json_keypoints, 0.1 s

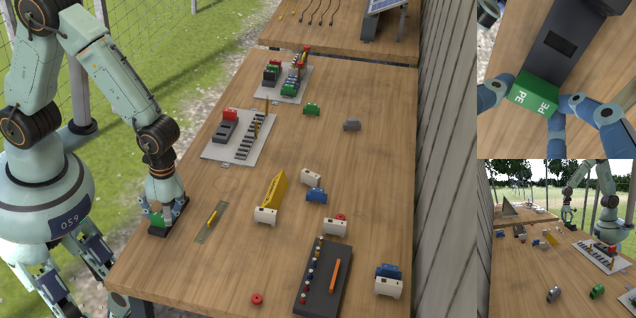R 377 50 45, 0 0 -100, 97 26 0, 26, tips 0 -51 146, 5 3 145, -5 3 145. Base. Camera 1054 -613 935, -46 65 -60, 82 57 0
{"arm": {"points": [376.7, 49.8, 165.1, 354.8, 43.8, 45.1, 399.2, 55.8, 45.2], "thumb": [0.0, -51.0, 146.1], "index": [5.3, 3.2, 145.3], "middle": [-5.0, 3.2, 145.4]}, "base": [0.0, 0.0, 0.000]}

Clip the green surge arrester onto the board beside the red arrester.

{"arm": {"points": [376.7, 49.8, 166.1, 352.3, 43.1, 46.1, 401.7, 56.5, 46.2], "thumb": [0.0, -26.4, 142.3], "index": [-19.3, -10.9, 125.6], "middle": [19.0, -10.6, 125.3]}}
